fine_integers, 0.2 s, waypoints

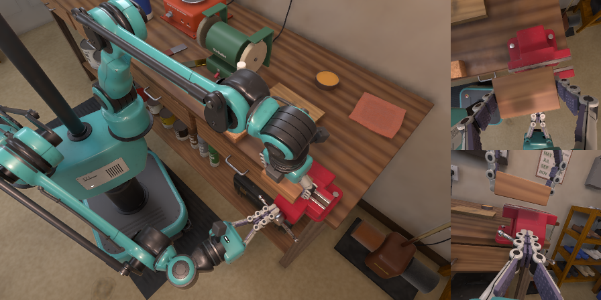R 630 380 75, -4 100 0, 100 4 0, 0. L 600 436 153, -6 25 -97, 97 23 0, 99. Camera 779 168 730, -47 27 -84, 52 85 -2
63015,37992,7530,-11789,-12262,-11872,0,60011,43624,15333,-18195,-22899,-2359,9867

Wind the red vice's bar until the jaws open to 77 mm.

61377,37818,1383,-11665,-12358,-11693,0,59777,43640,15384,-18186,-22918,-2381,8927
